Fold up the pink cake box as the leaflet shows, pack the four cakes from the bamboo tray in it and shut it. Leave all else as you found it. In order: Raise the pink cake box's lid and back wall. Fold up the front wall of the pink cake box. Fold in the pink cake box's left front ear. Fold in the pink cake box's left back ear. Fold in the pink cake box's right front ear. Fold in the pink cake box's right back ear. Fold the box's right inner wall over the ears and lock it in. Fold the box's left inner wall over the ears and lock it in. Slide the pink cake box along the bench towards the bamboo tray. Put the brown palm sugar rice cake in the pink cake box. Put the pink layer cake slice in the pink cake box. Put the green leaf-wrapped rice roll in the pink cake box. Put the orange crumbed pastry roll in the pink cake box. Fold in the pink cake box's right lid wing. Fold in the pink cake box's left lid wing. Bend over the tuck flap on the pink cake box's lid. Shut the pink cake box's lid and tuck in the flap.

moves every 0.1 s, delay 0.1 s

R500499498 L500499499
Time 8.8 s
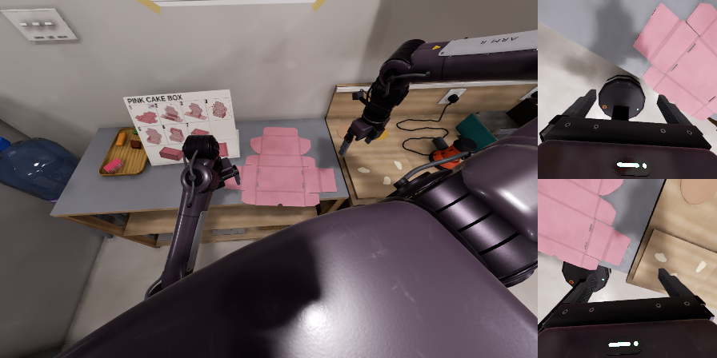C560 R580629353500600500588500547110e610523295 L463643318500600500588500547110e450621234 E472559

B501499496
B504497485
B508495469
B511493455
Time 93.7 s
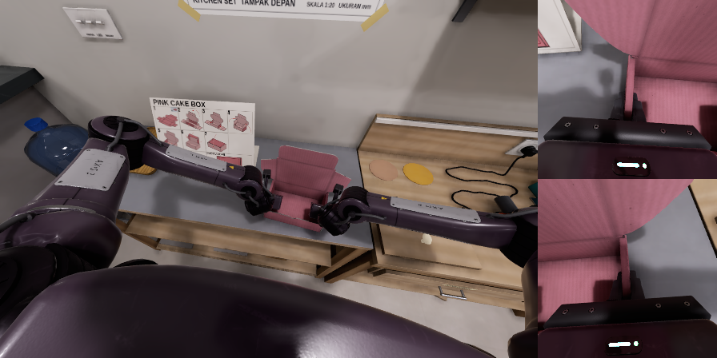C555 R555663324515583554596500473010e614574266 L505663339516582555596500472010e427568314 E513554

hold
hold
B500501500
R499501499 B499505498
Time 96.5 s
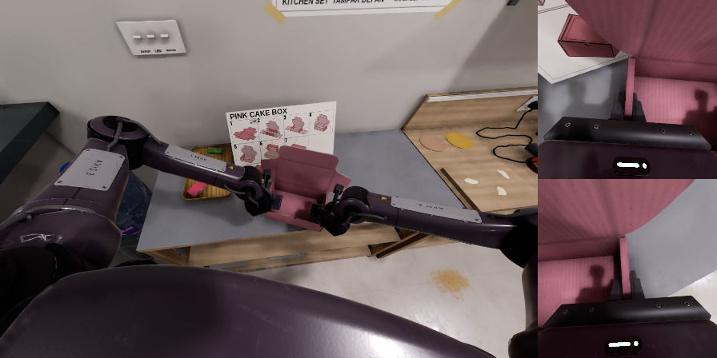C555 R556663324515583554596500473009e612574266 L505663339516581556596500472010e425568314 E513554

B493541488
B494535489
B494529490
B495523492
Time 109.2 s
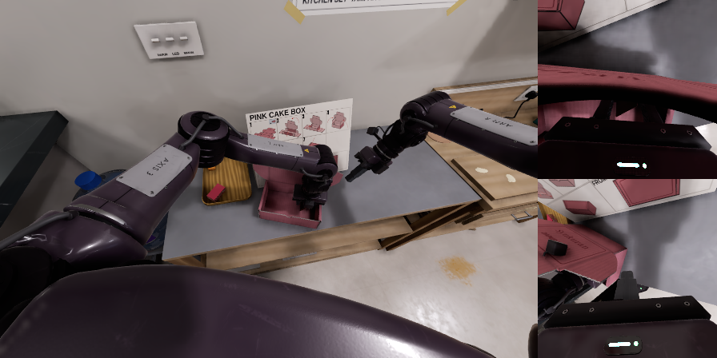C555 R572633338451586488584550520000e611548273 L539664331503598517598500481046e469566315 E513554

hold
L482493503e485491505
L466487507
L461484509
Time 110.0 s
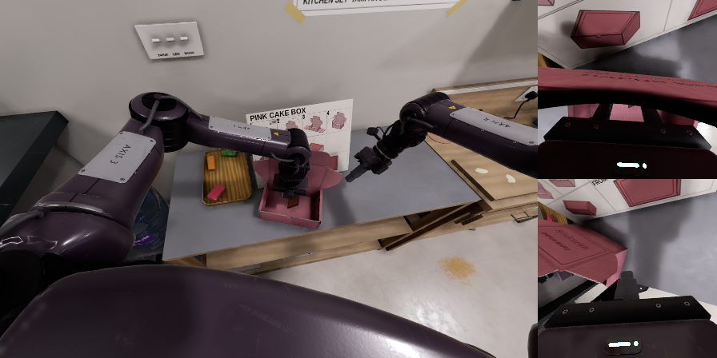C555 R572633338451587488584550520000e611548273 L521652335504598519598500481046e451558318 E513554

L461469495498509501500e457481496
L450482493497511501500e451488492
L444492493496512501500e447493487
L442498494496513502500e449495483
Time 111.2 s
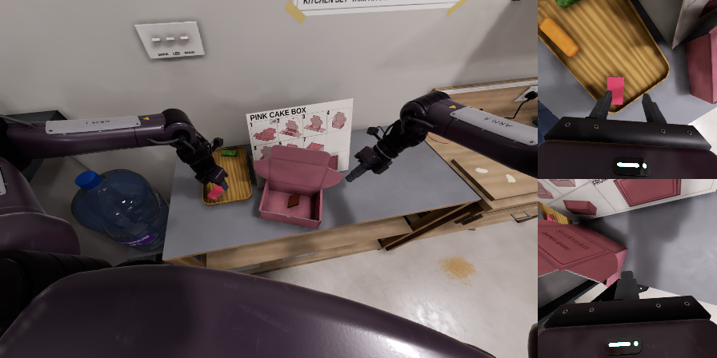C555 R572633338451587488584550520000e611548273 L454646342509599514585500447054e393550293 E513554

hold
L501499500500500500500
hold
hold
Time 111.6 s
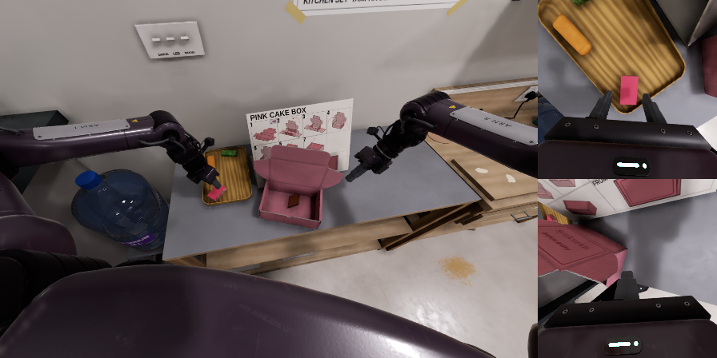C555 R572633338451587488584550520000e611548273 L449647344510598515585500447054e389551289 E513554

hold
hold
L501498498
L502498498
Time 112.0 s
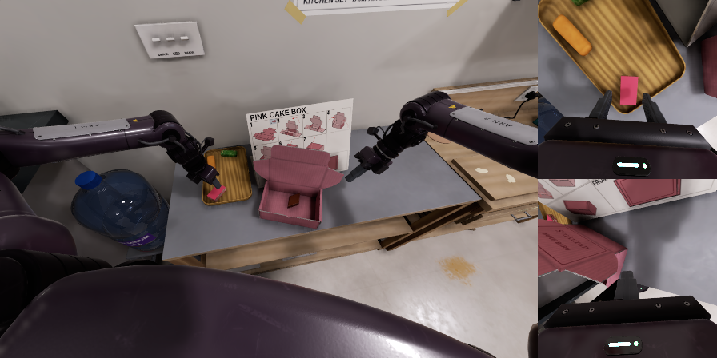C555 R572633338451587488584550520000e611548273 L449647344510598515585500447054e390551289 E513554

L502499499
hold
hold
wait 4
L501519498500498500500
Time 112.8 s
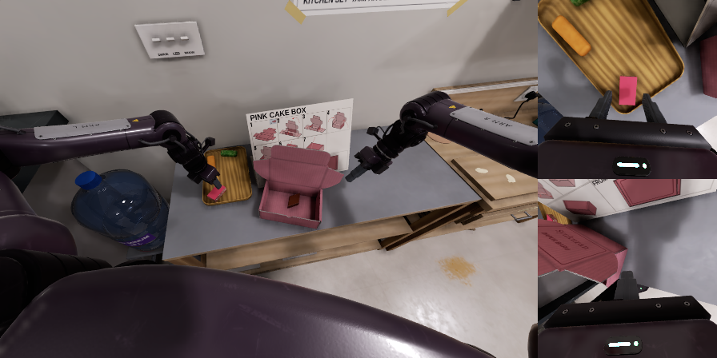C555 R572633338451587488584550520000e611548273 L450647344510598515585500447054e390551289 E513554

L501538498500497501500
L501539498500498501500
L501529499e510507511
L500516498
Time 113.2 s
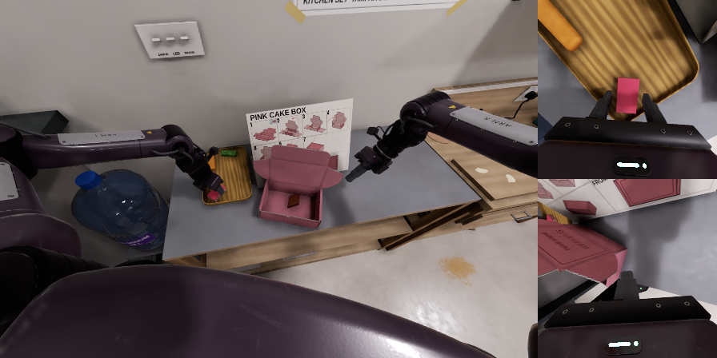C555 R572633338451587488584550520000e611548273 L450661343508599515586500450054e393556293 E513554

hold
hold
L500499499500500500497
hold
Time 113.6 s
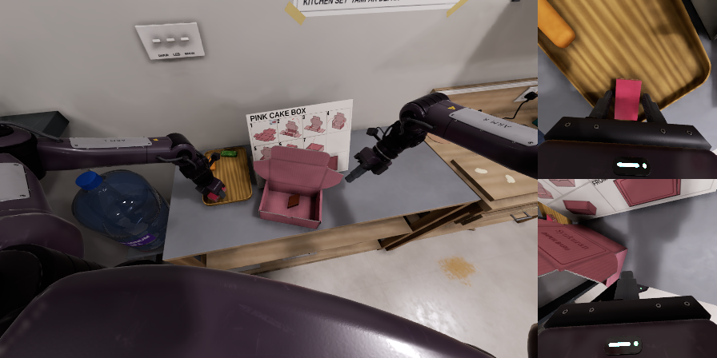C555 R572634338451587488584550520000e611548274 L450665343509598515586500450054e394556294 E513554

L500499499
hold
hold
L500499499500500500497
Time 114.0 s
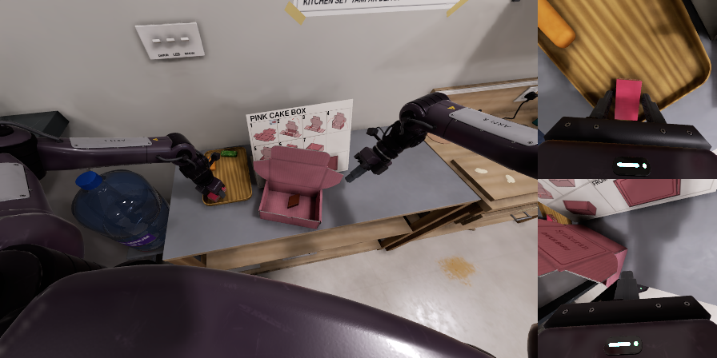C555 R572634338451587488584550520000e611548273 L450665343509599515586500450051e394556294 E513554

hold
L500499499500500500497
hold
L500499499501500500497
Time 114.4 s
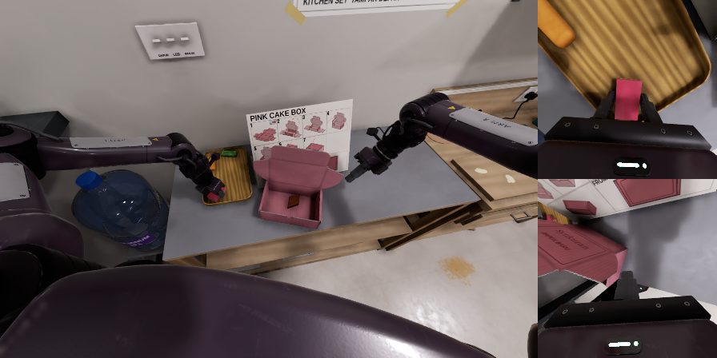C555 R572634338451587488584550520000e611548273 L450665343509599515586500450045e394556294 E513554

hold
L500499498500500500497
hold
L500499499500500500497
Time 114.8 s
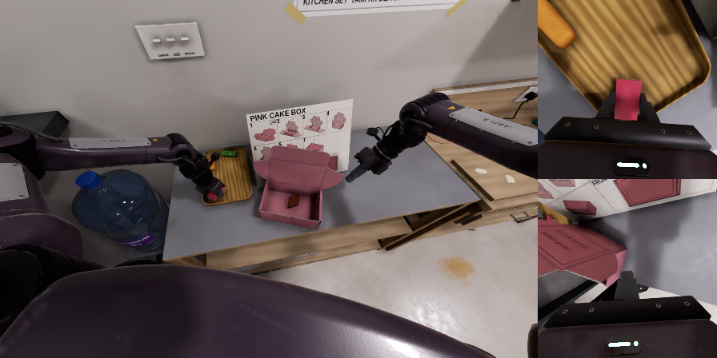C555 R572634338451587488584550520000e611548273 L450664343509598515586500450040e393556294 E513554

hold
L500500500500500500497
hold
L501500499500500500497
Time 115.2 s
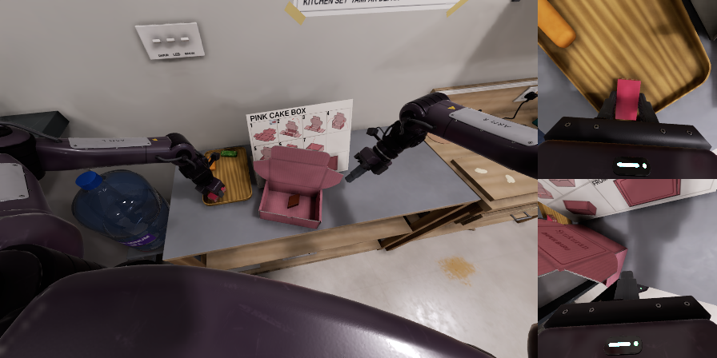C555 R572634338451587488584550520000e611548274 L450664344509598515586500450036e394556294 E513554

hold
hold
L500499498500500500497
hold
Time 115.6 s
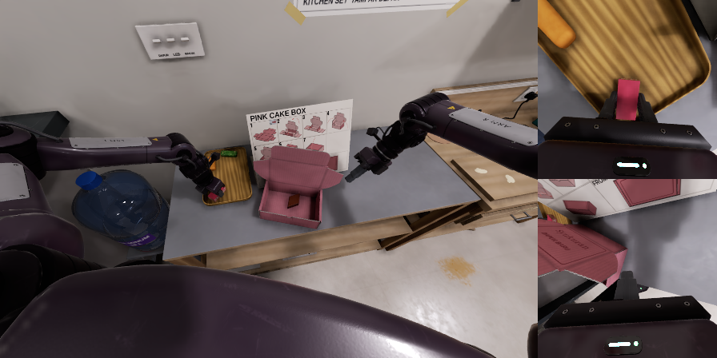C555 R572634338451587488584550520000e611548274 L450665344509598515586500450035e394556294 E513554

hold
L500499499500500500497
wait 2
L503474499
L508451497
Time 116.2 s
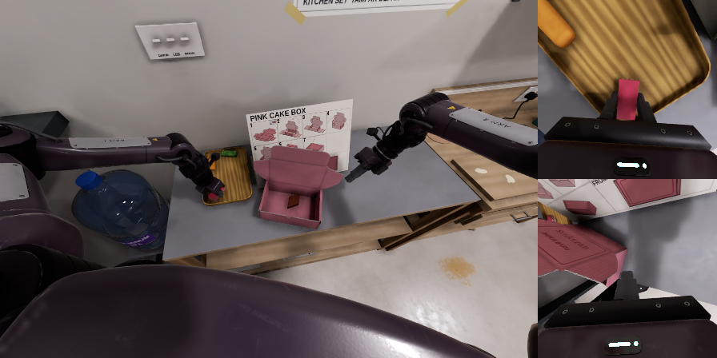C555 R572634338451587488584550520000e611548273 L450664343509599515586500450032e394556294 E513554

L523451491
L539463485500501500500e514488515
L550474483e524489525
L555484483e533494531
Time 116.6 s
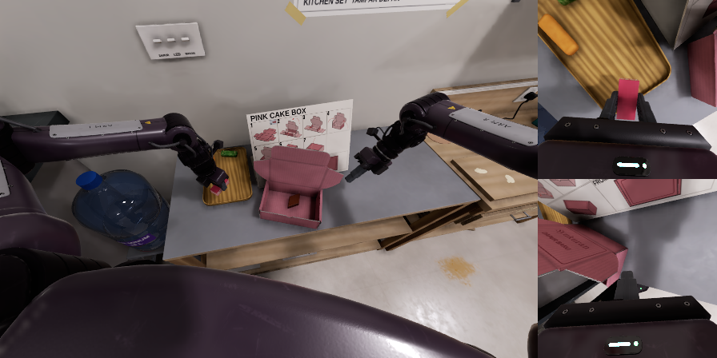C555 R573633338451587488584550520000e611548274 L463645339509598515586500449032e397550297 E513554

L557491487501496500500e542495534
L558494493501491500500
L559496499501487499500
L558500503501485499500
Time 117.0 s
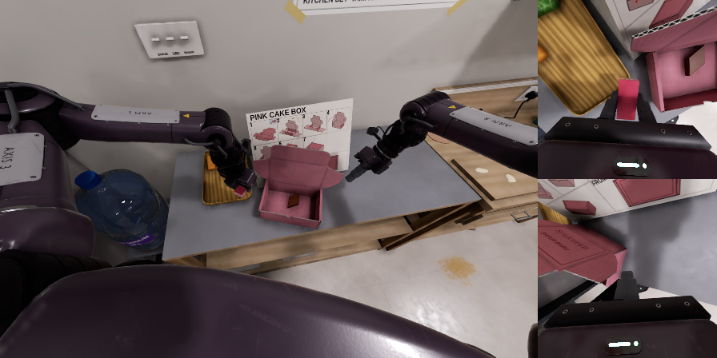C555 R572633338451587488584550520000e611548273 L488640335507598517590500457032e417548311 E513554

L556508503502483499500
L551514501502484499500e559511516
L530511500501490499500
hold
